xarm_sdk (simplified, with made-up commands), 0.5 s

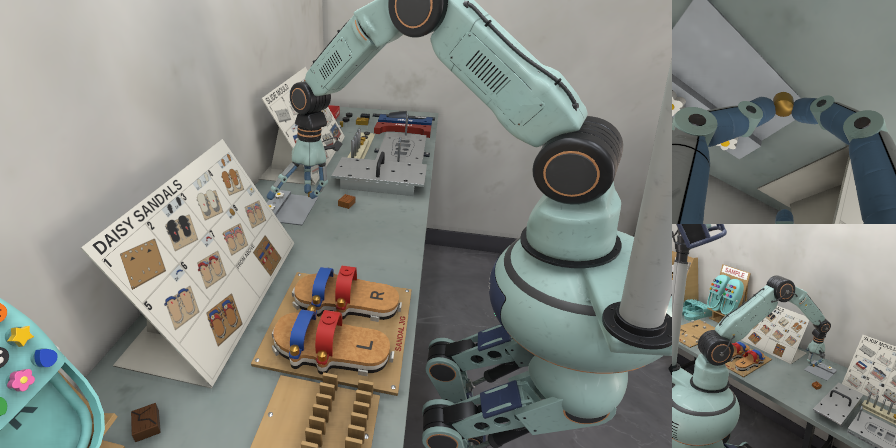R 515 -198 66, 6 4 -100, -34 94 2, 79, tips 0 -16 146, 12 8 147, -96 56 128. Base. Camera 201 724 587, 21 -81 -54, -97 -24 -1
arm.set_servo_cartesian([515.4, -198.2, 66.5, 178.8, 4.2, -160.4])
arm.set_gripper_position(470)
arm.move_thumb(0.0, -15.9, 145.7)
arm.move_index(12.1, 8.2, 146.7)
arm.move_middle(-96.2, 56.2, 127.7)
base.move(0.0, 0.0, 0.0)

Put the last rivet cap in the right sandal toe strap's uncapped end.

arm.set_servo_cartesian([442.1, -108.2, 88.7, 178.7, 3.5, -143.6])
arm.set_gripper_position(381)
arm.move_thumb(0.0, -11.9, 144.0)
arm.move_index(8.6, 2.3, 144.0)
arm.move_middle(-97.4, 56.9, 126.3)
base.move(0.1, 0.0, 0.0)
